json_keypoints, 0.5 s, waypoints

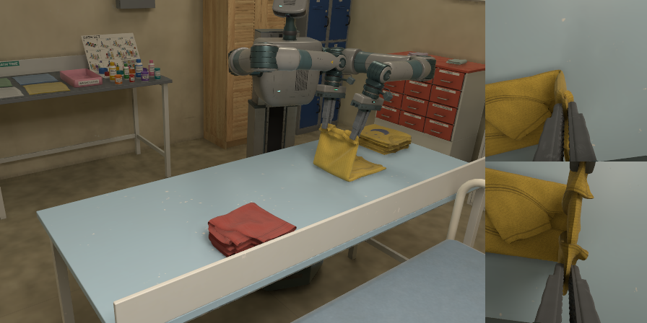R 454 27 186, 15 -12 -98, 33 -93 16, 8. L 596 79 186, -5 -23 -97, 33 -92 20, 7. Base. Camera 2082 -823 779, -88 27 -39, 28 96 3
{"right": {"points": [436.3, 41.1, 304.0, 449.4, 40.2, 183.9, 458.9, 13.8, 188.5]}, "left": {"points": [601.6, 106.3, 303.1, 600.2, 66.5, 189.1, 591.3, 91.4, 183.7]}, "base": [0.0, 0.0, 0.000]}

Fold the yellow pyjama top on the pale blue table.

{"right": {"points": [402.2, 136.4, 272.5, 419.4, 125.6, 153.5, 428.7, 100.5, 160.3]}, "left": {"points": [567.4, 205.1, 269.1, 569.0, 154.0, 159.8, 561.1, 176.6, 152.0]}, "base": [-0.1, -0.2, 0.000]}
